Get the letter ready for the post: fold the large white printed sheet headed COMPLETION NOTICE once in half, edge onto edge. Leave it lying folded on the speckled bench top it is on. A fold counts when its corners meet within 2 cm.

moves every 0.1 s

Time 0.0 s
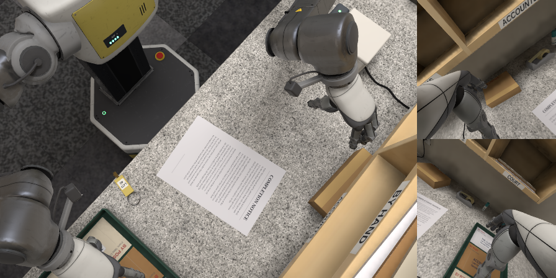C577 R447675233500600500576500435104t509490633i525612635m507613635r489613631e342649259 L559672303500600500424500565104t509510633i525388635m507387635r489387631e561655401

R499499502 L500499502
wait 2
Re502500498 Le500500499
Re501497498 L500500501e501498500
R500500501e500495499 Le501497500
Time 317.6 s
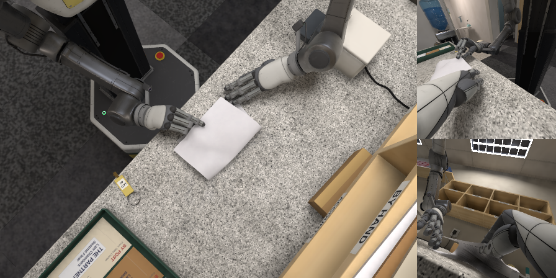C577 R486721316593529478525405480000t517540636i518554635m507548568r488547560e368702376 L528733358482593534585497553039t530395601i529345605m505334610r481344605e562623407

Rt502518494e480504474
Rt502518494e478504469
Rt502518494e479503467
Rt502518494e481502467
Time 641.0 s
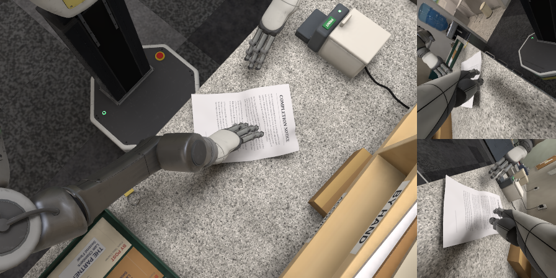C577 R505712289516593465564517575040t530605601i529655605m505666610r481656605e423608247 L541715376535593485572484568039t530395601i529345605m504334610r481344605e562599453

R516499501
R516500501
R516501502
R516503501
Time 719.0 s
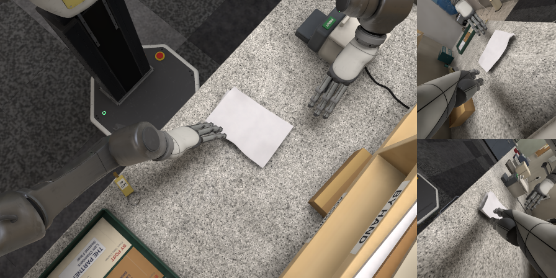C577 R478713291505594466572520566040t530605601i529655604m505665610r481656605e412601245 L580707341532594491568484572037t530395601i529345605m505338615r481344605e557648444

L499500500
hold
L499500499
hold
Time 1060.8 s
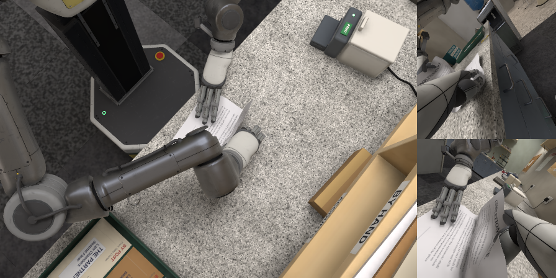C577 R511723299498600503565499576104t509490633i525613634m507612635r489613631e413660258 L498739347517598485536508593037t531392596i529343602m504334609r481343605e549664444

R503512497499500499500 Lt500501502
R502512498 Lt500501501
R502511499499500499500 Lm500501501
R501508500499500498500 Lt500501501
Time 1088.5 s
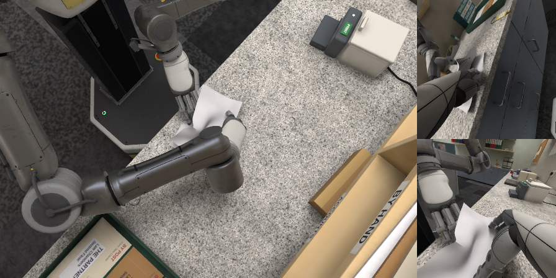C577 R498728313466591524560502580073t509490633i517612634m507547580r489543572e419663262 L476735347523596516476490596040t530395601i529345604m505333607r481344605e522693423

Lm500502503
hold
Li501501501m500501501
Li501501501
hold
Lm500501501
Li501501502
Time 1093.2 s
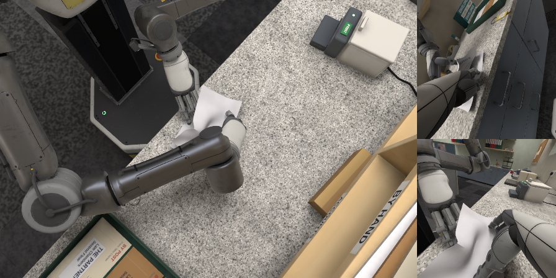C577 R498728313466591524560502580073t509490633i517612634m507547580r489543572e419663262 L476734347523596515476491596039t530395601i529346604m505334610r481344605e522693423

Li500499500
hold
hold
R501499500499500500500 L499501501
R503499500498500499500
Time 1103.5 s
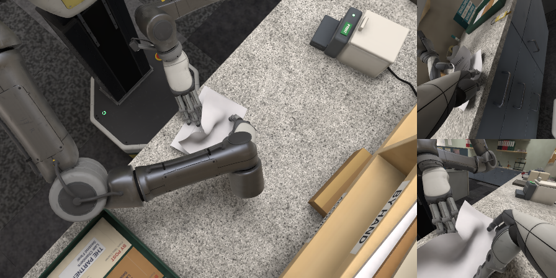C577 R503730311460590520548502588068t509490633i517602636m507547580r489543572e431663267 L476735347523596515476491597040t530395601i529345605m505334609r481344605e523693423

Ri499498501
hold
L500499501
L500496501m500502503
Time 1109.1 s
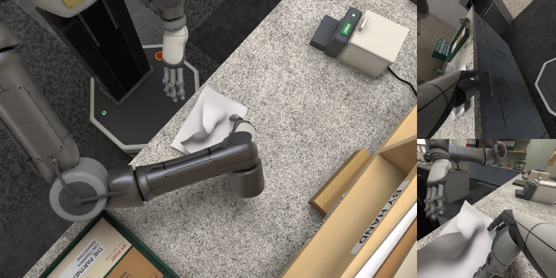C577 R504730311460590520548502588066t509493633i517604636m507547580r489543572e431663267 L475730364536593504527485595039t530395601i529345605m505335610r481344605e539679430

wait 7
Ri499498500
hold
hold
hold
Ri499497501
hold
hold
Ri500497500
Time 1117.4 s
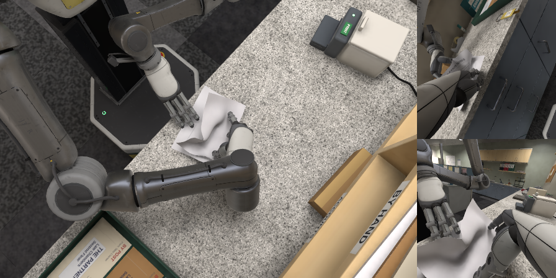C577 R502727310465587533540482590069t509494633i516611635m507547580r489543572e429665268 L466735343521596520456491589040t530396601i529345604m505334610r481344605e505701416

R495496502505489498500
R493497502505489498500
R492497502505488498500e512497505
R493498502503488498500e512496505
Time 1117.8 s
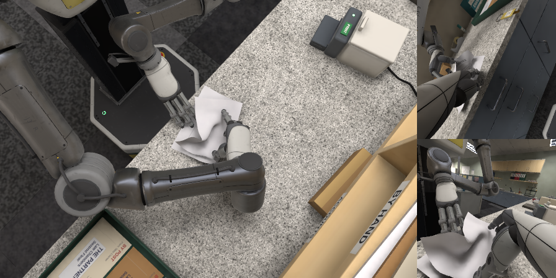C577 R499726311462586534524474594069t509494633i516611635m507547580r489543572e433665270 L466735343521596520456491589039t530396601i529345604m505335610r481344605e505701416

R494499503500489498500e509496504
R493501504496491497500
R493503504493491497500
R494504504491492497500 Li500501502
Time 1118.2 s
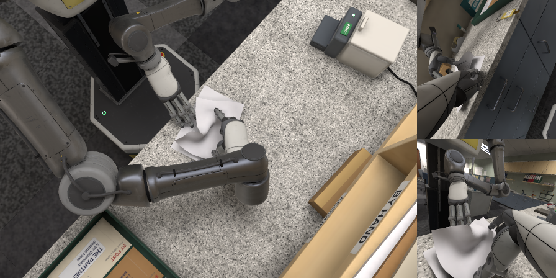C577 R497727311462589524509477597069t509494633i516611635m507547580r489543572e435664270 L466735343521596520456491589039t530396601i529345604m505335610r481344605e506701416

R496504504491493497500
R497504503491495497500
R498504503492498498500
R499504503492499498500
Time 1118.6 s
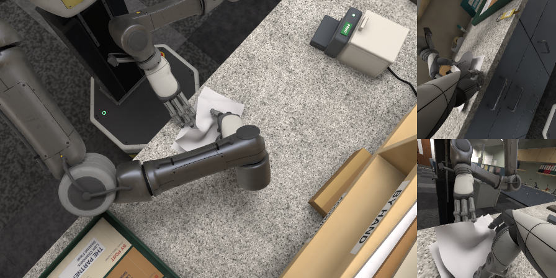C577 R496729312464593510501490600068t509494633i516611635m507547580r489543572e435663269 L466735343521596520456491589040t530395601i529345604m505334610r481344605e506701416

R499504503491500498500 Li501502502
R499503503493500498500
Ri500502499
hold
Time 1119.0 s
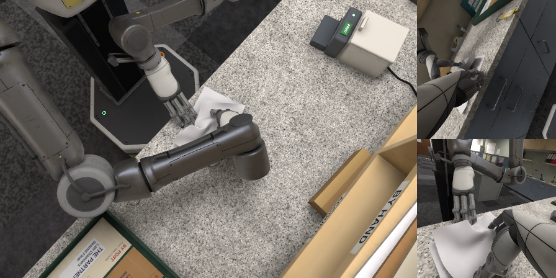C577 R496730312466594501501499600068t509494633i517611635m507547580r489543572e434662269 L466735343521596520456491589040t530395601i529345604m505334610r481344606e506701416

hold
Ri499503499 Li501503503r500499499
hold
Ri499504498
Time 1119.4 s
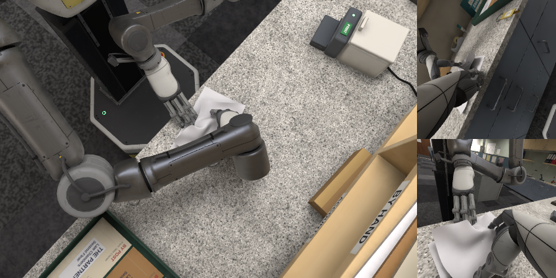C577 R496730312466594501501499600069t509494633i516612634m507547580r489543572e434662269 L466735343521596520456491589040t530395601i529345604m505334610r481344605e506701416

Lm500500501r500499499
hold
hold
Lr499499499
Li501503503
hold
Ri500504498
Li500503504
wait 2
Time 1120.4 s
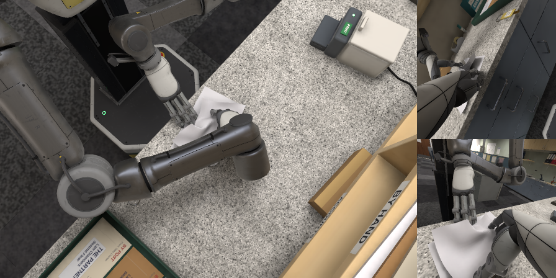C577 R496730312466594501501499600069t509494633i517611635m507547580r489543572e434662269 L466735343521596520456491589039t530395601i529345605m504334610r481343605e506701416

hold
Ri499505498 Li500502503
Lm501501500
Li500503503
Li500506506r500499500
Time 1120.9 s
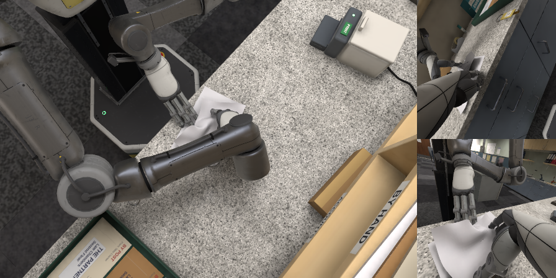C577 R496730312466594501501499600070t509494633i516613634m507547580r489543572e434662269 L466735343521596520456491589039t530395601i529346606m505335610r480343605e506701416

Li500505504
Li500501501m500499500
Ri500502498 Lr501500499
hold
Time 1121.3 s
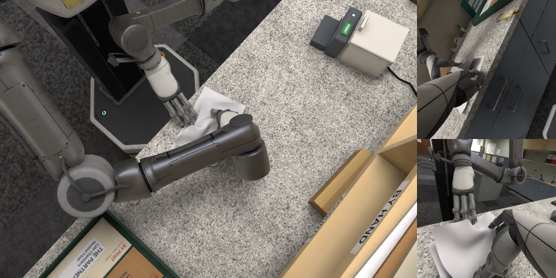C577 R496730312466594501501499600070t509494633i516613634m507547580r489543572e434662269 L466735343521596520456491589040t530395601i529346605m505334610r481344606e506701416

Ri500502499
Li501501501m499501500r499500500
Ri501504498
hold
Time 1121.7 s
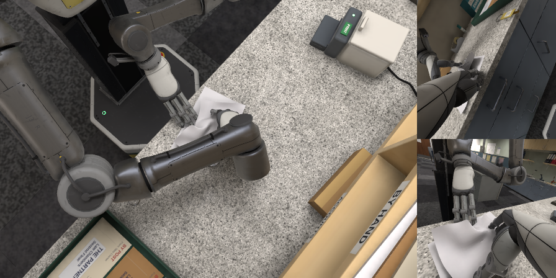C577 R496730312466594501501499600069t509494633i516612634m507547580r489543572e434662269 L466735343521596520456491589039t530395601i529345605m504334610r481344605e506701416

hold
Ri500505497
hold
Ri500506497
Li500501501
Ri500506497
hold
R500499501499500500500
R500498502495501500500
R499496503490502501500 Li501501501
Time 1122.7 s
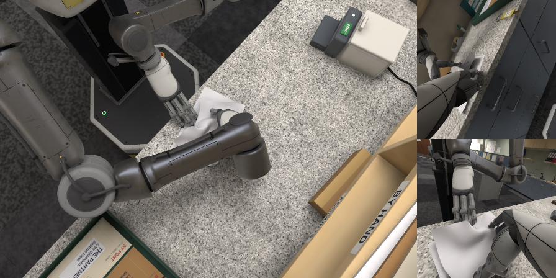C577 R496730312466594499501502600070t509494633i517614634m507547580r489543572e435662268 L466735343521596520456491589039t530395601i529345605m504335610r481344605e506701416

R499494503488502501500t500497500
R499494503489502501500t500496500 Lm501500501
R498495503491505501500 Lr501499499
R497496503492508502500
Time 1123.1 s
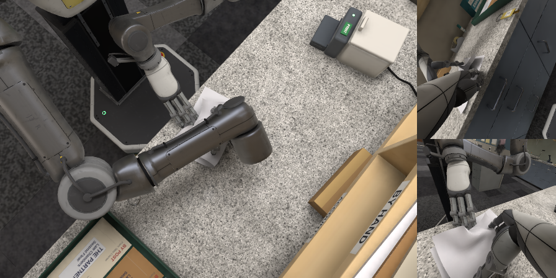C577 R495728313464592486505518598074t509490633i517614633m507547580r489543572e435659267 L466735343521596521456491589040t530395601i529345604m504334610r481344605e506701416

R496496502494509502500
R496496502494509502500 Li500501501
R495497503494510502500
R494497503495510502500e496496495 Lr499500500
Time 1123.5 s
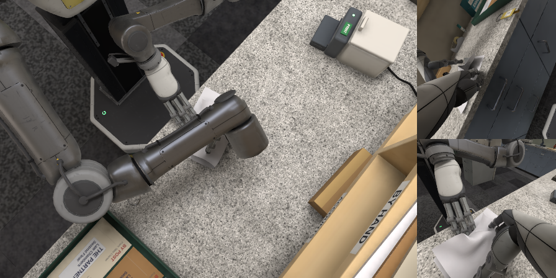C577 R494726313459589483518527595074t509490633i517614633m507547580r489543572e434659266 L466735343521596521456490589040t530395601i529345605m504334610r482343605e505701416

R494498502497510501500 Lm501501501
R494499501499510499500
R493501501502510498500 Lm501502501
R493502500504509496500 Lm501502502
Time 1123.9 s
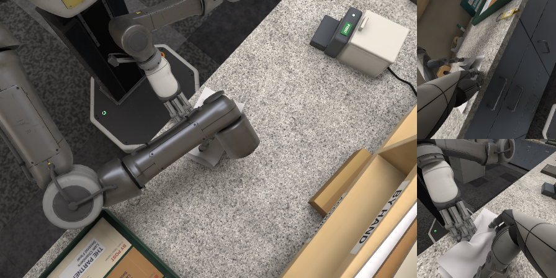C577 R491726314457589487532528590075t509490633i516615633m507547580r489543572e429659263 L466735343521596521456490589040t530395601i529345604m505334609r481344605e505701416

R494503500505509496500
R494504500505509496500
R495504500506506495500
R496503499506503495500i499504497
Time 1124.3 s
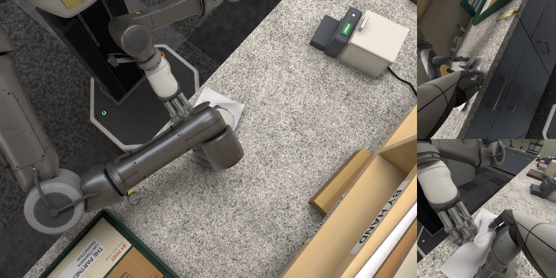C577 R489728314462593499544519588074t509490633i516614633m507547580r489543572e419662261 L466735343521596521456490589039t530395601i529345605m505334610r481344605e505701416

R497503499506502495500
R498504499506502495500 Li500501502
R498504500507501495500
R499503500506501495500 Li500501501
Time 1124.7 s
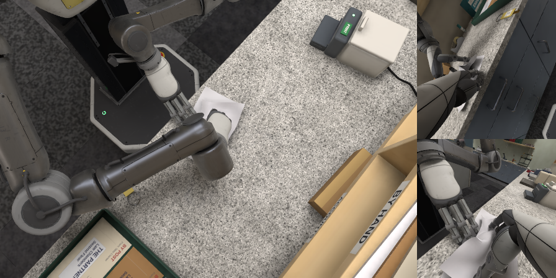C577 R489729314469595509547507588074t509490633i516614633m507547580r489543572e413665261 L466735343521596521456491589039t530395601i529345605m505334610r481344605e505701416

R499502500 Li500500499m501502502
Li500500499
Li500500501
Li500501502
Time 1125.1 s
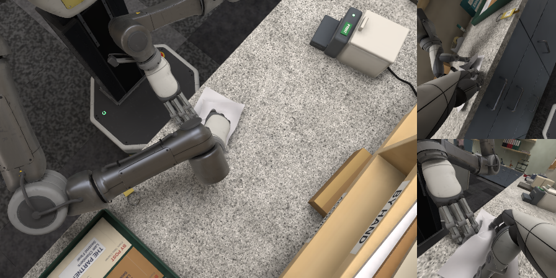C577 R489730314472595512548503588074t509490633i516614633m507547580r489543572e411665261 L466735343521596521456490589040t530395601i529345604m505334610r481344605e505701416

Ri501505497 Li500501501
Ri501505498 Li500500499
Li500501500
Ri500504498 Li500501501
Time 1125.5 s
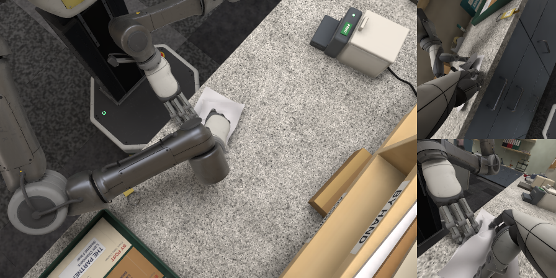C577 R489730314472595512548503588075t509490633i517616633m507547580r489543572e411665261 L466735343521596521456491589039t530395601i529345604m505335610r481344605e506701416

Ri500503498 Li500501502m501501503
Ri500503498 Li500502503
R502499501500500497500i500503498 Li500501501
R503499500499500494500i500503498
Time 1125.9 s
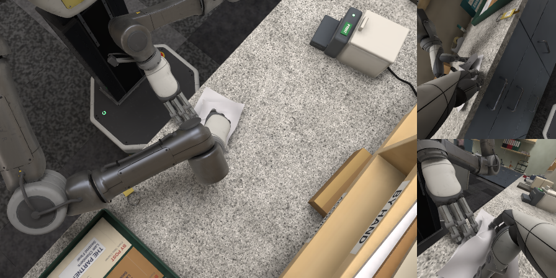C577 R489730314473596512548502588074t509490633i517614633m507547580r489543572e411666261 L466735343521596520456491589039t530395601i529346605m505334610r481344605e505701416

R503499499498500494500 Li501500500m501501501
R504499500498500495500
R505499500498500495500
R505499500498500496500 Lm501502502
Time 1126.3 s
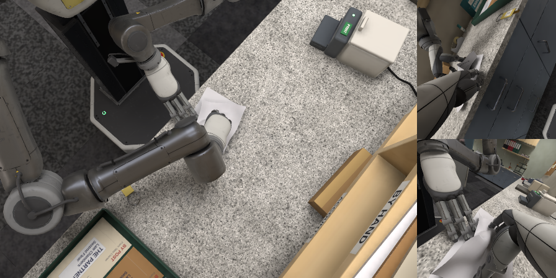C577 R491730313482598510548500588074t509490633i517614634m507547580r489543572e409666261 L466735343521596521456491589040t530395601i529345605m505334610r481344605e505701416

R504499499498500496500
R504499499498500496500
R504499499498500496500i499505497
R504499499498500496500
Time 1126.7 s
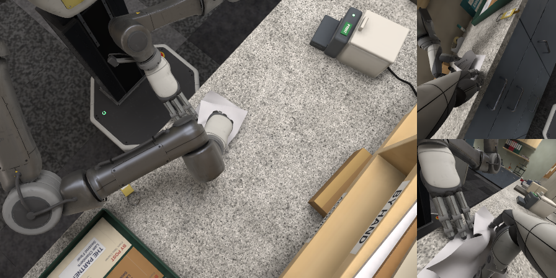C577 R493730312487599507548500588074t509490633i516614634m507547580r489543572e408666261 L466735343521596521456491589040t530395601i529345605m505334610r481344605e505701416

R504500499498500496500
R504500499498500496500
R504500498498500497500 Lm501503502
R503499498498500497500
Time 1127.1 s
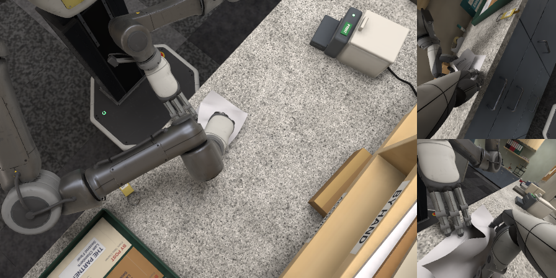C577 R495730311492600504547500588074t509490633i516614633m507547580r489543572e408667261 L466735343521596521456491589039t530395601i529345605m505335610r481344605e505701416

hold
R500500501
R500500501 Lm501502503
hold
R500499501 Lm501501502
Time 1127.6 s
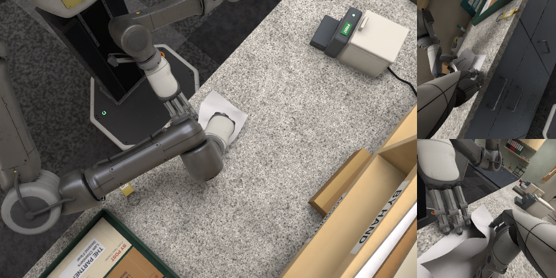C577 R496730311493600504547500588074t509490633i516614633m507547580r489543572e407667261 L466735343521596520456491589039t530395601i529345605m505335610r481344605e505701416

hold
Ri500501499
Ri500499500 Li500499500m500501502
Ri500499500
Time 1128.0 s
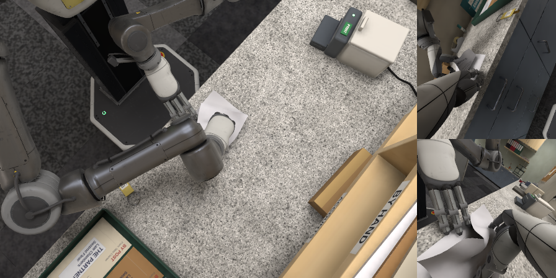C577 R496730311493600504547500588073t509490633i516611634m507547580r489543572e407667261 L466735343521596520456491589040t530395601i529345605m505334610r481344605e505701416

hold
Ri500503499 Li500499498
Lm501502502
Li500501500m501502501
